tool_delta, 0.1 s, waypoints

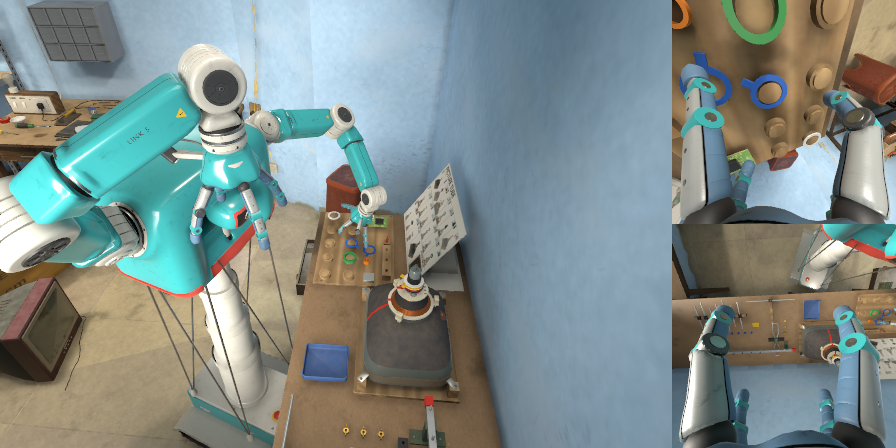R -150 388 492, 0 100 0, 80 -1 60, 126, tips 0 -73 123, 72 0 123, 0 72 123, -72 0 123. L 57 996 1200, -29 89 34, -84 -7 -54, 109, tips 0 61 123, 92 0 112, 0 -61 124, -96 0 109. Base. Camera 1806, -1 63 77, 100 1 0

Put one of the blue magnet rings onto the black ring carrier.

R500501501500500499500 L538501485506518538481t500492500i504500496m500513500r500500499 B501500500
